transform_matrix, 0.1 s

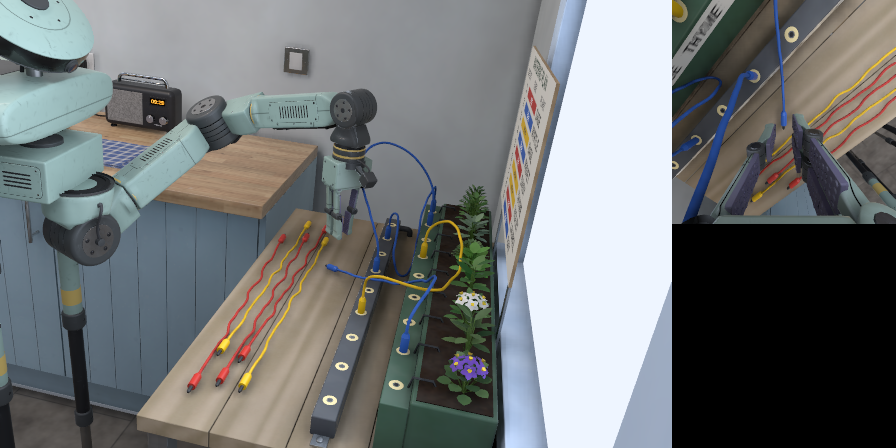R 723 123 114, 0 0 -100, -74 -67 0, 20. Base. Camera 849 -1045 628, -11 91 -40, 98 16 10
matrix: 0.672 -0.741 0.004 0.723 -0.741 -0.672 0.000 0.123 0.002 -0.003 -1.000 0.114; gripper: 0.020
base: 0.000 0.000 0.000

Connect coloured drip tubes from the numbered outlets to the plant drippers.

matrix: 0.669 -0.743 0.003 0.724 -0.743 -0.669 0.000 0.124 0.002 -0.002 -1.000 0.094; gripper: 0.018
